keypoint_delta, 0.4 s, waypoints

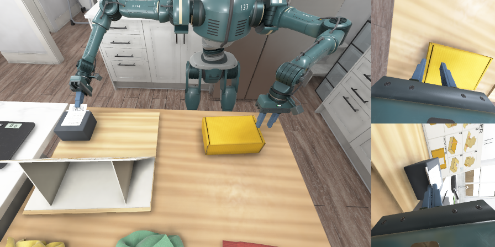R -472 561 563, 4 34 -94, 1 -94 -34, 0. L 312 519 429, -6 99 -14, -100 -7 -6, 35. Base. Camera 660, 1 77 64, 100 -2 0

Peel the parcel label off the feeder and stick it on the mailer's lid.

R500467501499506501498498498 L500500500500500500500500500 B500500500
